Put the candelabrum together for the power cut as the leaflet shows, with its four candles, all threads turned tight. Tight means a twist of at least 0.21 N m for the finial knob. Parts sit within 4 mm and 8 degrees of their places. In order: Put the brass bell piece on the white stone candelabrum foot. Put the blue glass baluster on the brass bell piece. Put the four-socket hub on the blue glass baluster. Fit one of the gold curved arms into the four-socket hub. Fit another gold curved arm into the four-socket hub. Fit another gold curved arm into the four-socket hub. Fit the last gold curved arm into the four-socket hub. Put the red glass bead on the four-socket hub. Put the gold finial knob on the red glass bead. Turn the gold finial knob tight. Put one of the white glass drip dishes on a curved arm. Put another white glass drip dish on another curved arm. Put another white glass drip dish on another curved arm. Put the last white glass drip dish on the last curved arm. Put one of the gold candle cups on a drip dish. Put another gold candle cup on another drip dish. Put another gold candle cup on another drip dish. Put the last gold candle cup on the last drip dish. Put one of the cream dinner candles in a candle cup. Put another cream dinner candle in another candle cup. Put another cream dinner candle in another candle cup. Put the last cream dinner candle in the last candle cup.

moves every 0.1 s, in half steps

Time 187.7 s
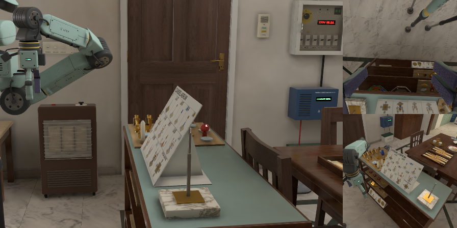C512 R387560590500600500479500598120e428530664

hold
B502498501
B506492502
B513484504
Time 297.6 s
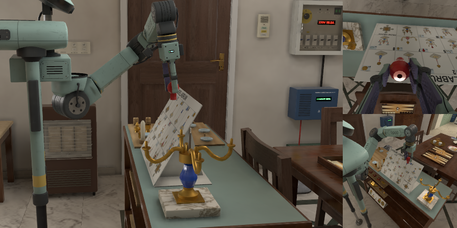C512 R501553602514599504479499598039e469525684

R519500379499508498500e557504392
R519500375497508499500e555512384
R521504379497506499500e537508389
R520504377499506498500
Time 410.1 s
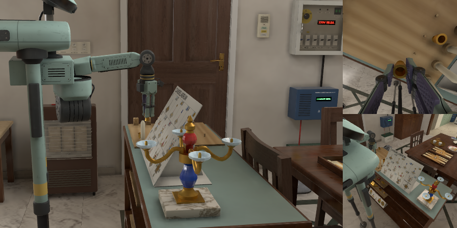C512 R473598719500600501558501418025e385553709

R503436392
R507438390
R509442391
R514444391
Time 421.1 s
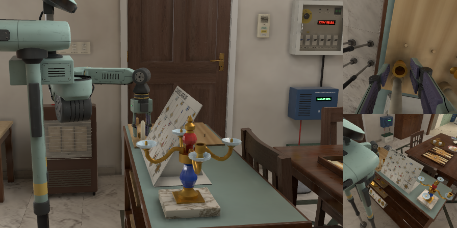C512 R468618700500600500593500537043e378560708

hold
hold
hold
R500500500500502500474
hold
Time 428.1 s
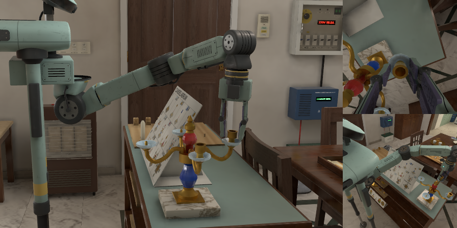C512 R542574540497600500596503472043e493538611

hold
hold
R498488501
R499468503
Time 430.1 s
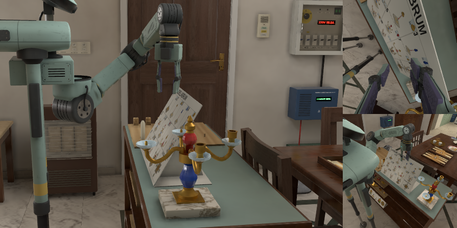C512 R495555616499600499597501475044e462532687

R472510620e404516573
R471508623503498501500e395516567
R471508619e388508554
R470510621501498502500e377502544
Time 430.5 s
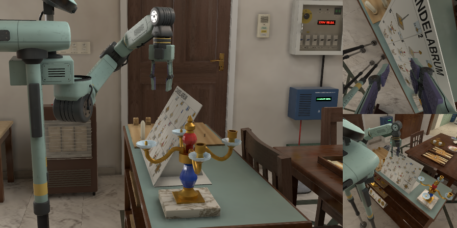C512 R489557642499600499597501476044e439536702

R469510620e377500531
R471512619502498499500e383502519
R476518620e393504510
R484522617e416510505
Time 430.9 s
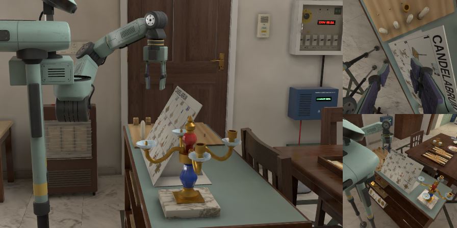C512 R483560668499600499597501477044e414537707

R493530619503498501500e428504499
R507542619e453514505
R522552605502498499500e478512504
R540564596e497510504
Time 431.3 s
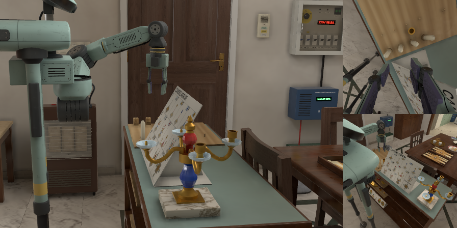C512 R486570693499600499598501478044e403540708

R550574585
R559584571
R557592553
R549600532
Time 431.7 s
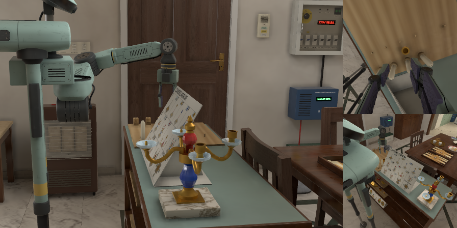C512 R496586706498600499598501478044e409546711

R537596516
R522576505
R510548497
hold
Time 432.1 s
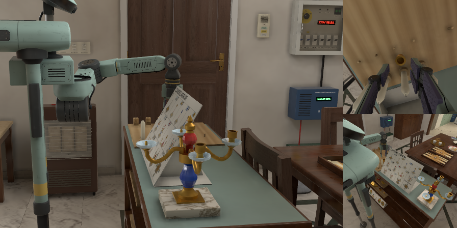C512 R501603708499600500598501478044e412554713

R502504499
hold
hold
R502520499500498500500
R500542500499498498500
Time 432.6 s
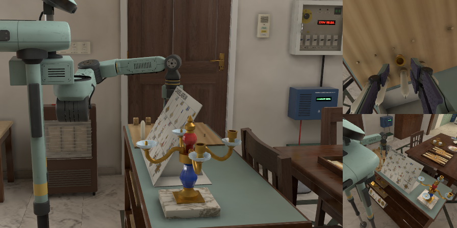C512 R501605708499600500598501479044e412555714

R500558500
R500558500
R500544500
R500528500
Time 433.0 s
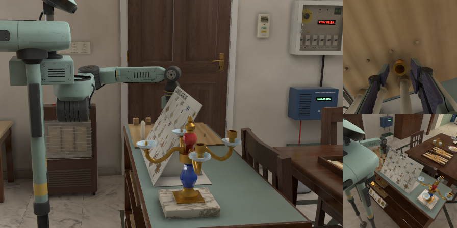C512 R501616708500600500598500479044e411560715

R500514500
hold
hold
R500500500502500499474
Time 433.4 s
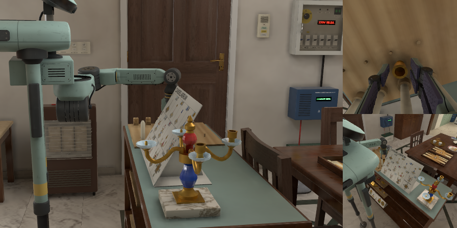C512 R501618708500600500598500479044e411561715

hold
hold
hold
hold
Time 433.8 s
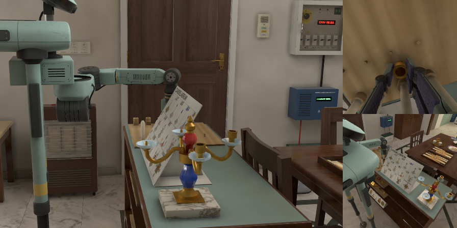C512 R501618708500600500598500479025e411561715

hold
hold
hold
R500496500500500500490
R498476501
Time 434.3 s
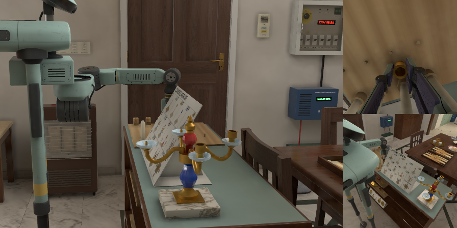C512 R501618708500600500598500479024e411561715

R495450504
R486422509
R476402510498502501500e482462491
R464396495498506501500e477460489
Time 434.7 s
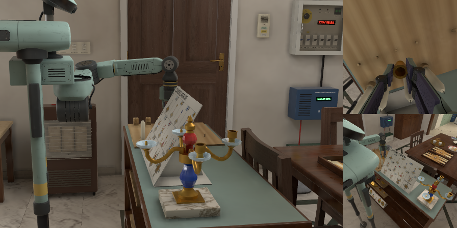C512 R498602710501600500598499479024e408554713

R457398476500506500500
R453406454500508500500
R454416433498508501500
R458428418499508503500
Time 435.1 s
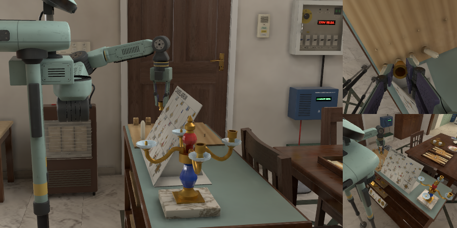C512 R488581700502600500596498473024e401545710

R465436410499510503500
R478442400498510501500e505468487
R489450394498510501500e529480495
R502460390496512502500e550484498
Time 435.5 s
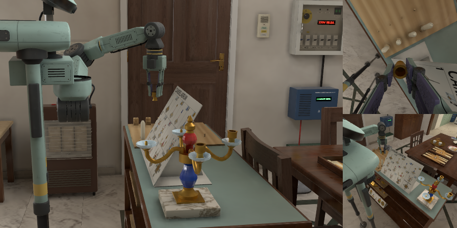C512 R483568679501600501594499467024e401538707

R512468387496512502500e562478494
R520474386498512501500e578476491
R525476386497512499500e590482489
R526482385497510499500e589476481
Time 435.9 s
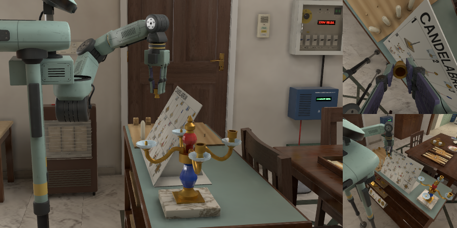C512 R486562655501600500591499458024e417533705

R525482381497512499500e582462467
R522482385498512501500e593474463
R522480385497510499500e604488463
R521480383497510499500e611494455
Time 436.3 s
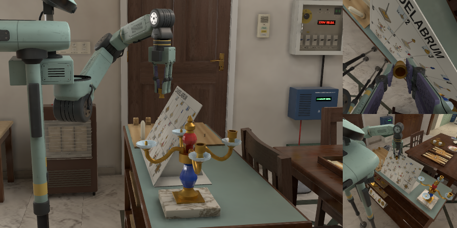C512 R491558630501600499587499451024e438527697

R516480383499510498500e612498443
R516482383499510498500e605496433
R518488387497510499500e600502427
R521498388497510499500e591500422
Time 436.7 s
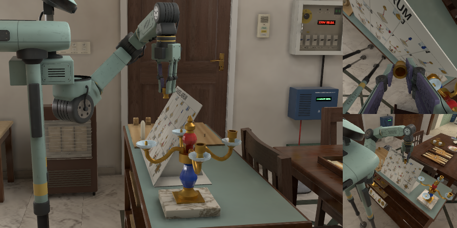C512 R495554608501600499584499445024e461526683

R526510385497508499500e592512415
R530524388497506499500e581514414
R533536395497506499500e564514418
R533542399499504498500e566530417
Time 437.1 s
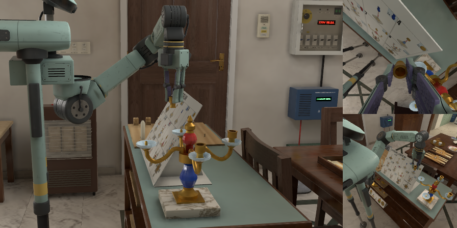C512 R501558580500600498580499440024e479527663

R531546409499502498500e557534425
R524546435e537526449
R516538463e519516475
R508522485
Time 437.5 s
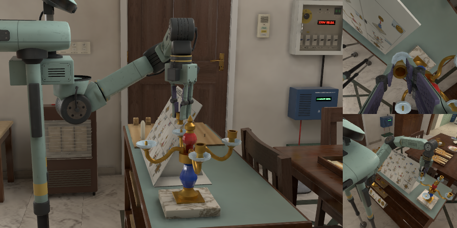C512 R506567565501600498579498439024e488533651

R505508496
hold
hold
hold
R501504502
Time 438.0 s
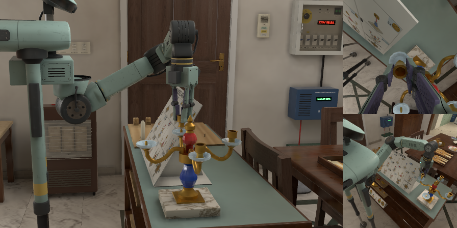C512 R507568565501600498579498439024e488533651

R501508502
R501510502
R500510500
R500508500
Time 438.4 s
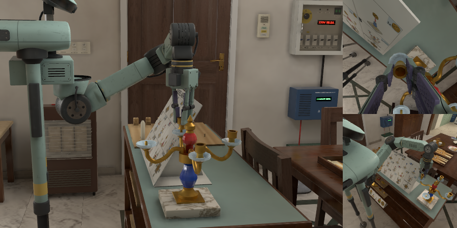C512 R507570565501600498579498439024e488534651

R500508500
R500510500
R500510500
R500510500
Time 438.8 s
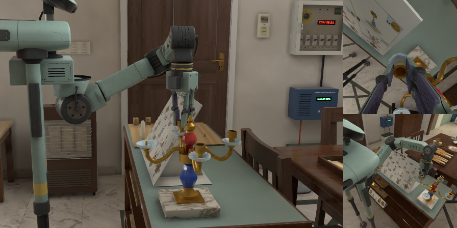C512 R507573565501600498579498439024e489535652

R500510500
hold
hold
hold
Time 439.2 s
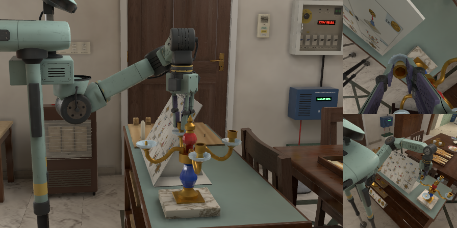C512 R507574565501600498579498439024e489535652

R500500500500502500519
hold
hold
hold
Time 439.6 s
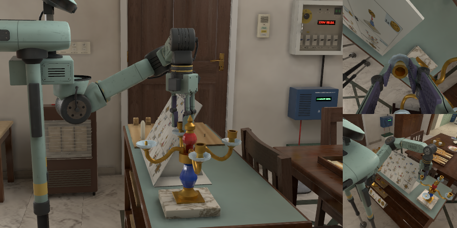C512 R507574565501600498579498438041e489536652

hold
hold
R498488501
R498468501
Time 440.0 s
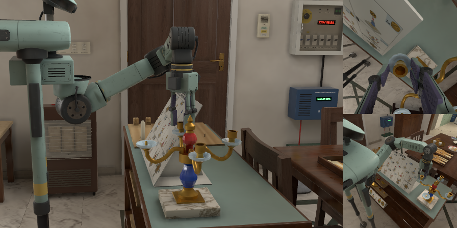C512 R507572565501600498579498438044e489535652

R494452514
R483442539500502500500
R473440569500506500500e472488552
R465446588500512500500e468500567
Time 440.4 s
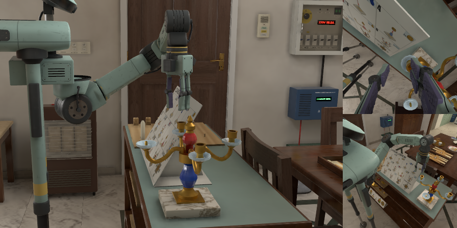C512 R502559576502600497577497436044e484531658

R464456600500516500500e464508577
R467466610501518502500e463518580
R471480614503520501500e456522584
R475494621503522501500e434516592
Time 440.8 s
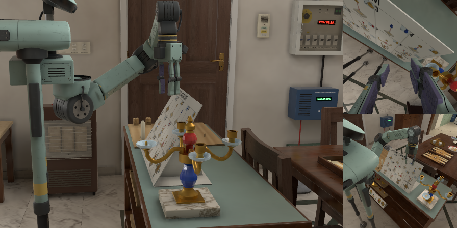C512 R495553600502600497567496426043e475535676

R477506622504524503500e412506594
R480512623504524503500e397502590
R484516619501526502500e392504579
R485518621501528502500e387504569
